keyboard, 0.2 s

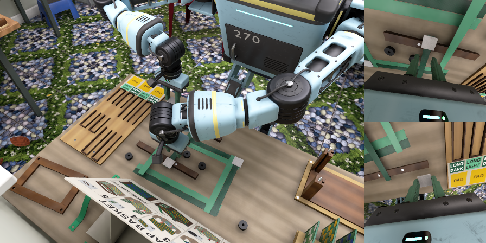R -37 692 672, 0 100 -1, -85 1 53, 31. L -27 717 460, 11 98 16, -84 1 54, 30. Base. Camera 758, 0 78 63, 100 0 0

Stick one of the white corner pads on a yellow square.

R> a20 f2 w19 x2 L> d11 r5 w18 k4 j3
